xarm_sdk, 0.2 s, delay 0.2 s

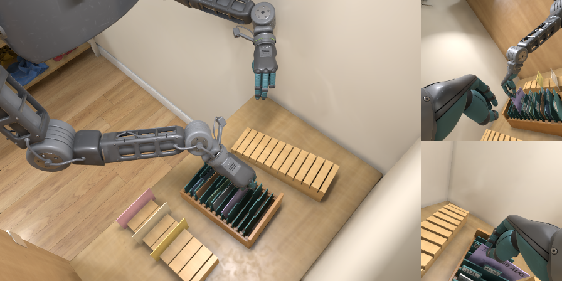R 449 93 170, 8 18 -98, 99 6 9, 0, tips 15 41 124, 23 53 125, 6 53 125, -10 42 56. L 331 287 292, 35 -37 -86, -60 62 -51, 8, tips 15 -35 124, 24 -58 125, 6 -58 125, -10 -40 66. Base. Camera 693 -222 1063, -40 33 -86, 71 70 -7
right.set_servo_cartesian([448.9, 93.0, 169.9, 174.7, -9.9, 94.6])
right.set_gripper_position(0)
right.move_thumb(14.6, 40.5, 124.1)
right.move_index(23.3, 53.2, 125.3)
right.move_middle(5.8, 53.2, 125.0)
right.move_ring(-10.0, 42.4, 55.6)
left.set_servo_cartesian([331.1, 287.3, 292.3, -149.5, -0.6, -136.0])
left.set_gripper_position(72)
left.move_thumb(14.8, -35.3, 124.1)
left.move_index(23.9, -58.3, 125.0)
left.move_middle(6.4, -58.5, 125.0)
left.move_ring(-9.8, -39.9, 65.7)
base.move(0.0, 0.0, 0.0)

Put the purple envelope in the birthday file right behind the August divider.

right.set_servo_cartesian([448.6, 97.5, 134.9, 174.1, -5.4, 92.7])
right.move_thumb(16.7, 50.9, 120.0)
right.move_index(22.2, 47.7, 123.5)
right.move_middle(5.5, 48.1, 122.1)
right.move_ring(-10.0, 42.4, 55.5)
left.set_servo_cartesian([331.2, 287.2, 292.6, -149.4, -0.6, -136.0])
left.move_thumb(14.8, -35.1, 124.1)
left.move_index(23.8, -58.0, 124.9)
left.move_middle(6.4, -58.0, 124.9)
left.move_ring(-9.8, -39.9, 65.8)
base.move(-0.2, 0.0, 0.0)
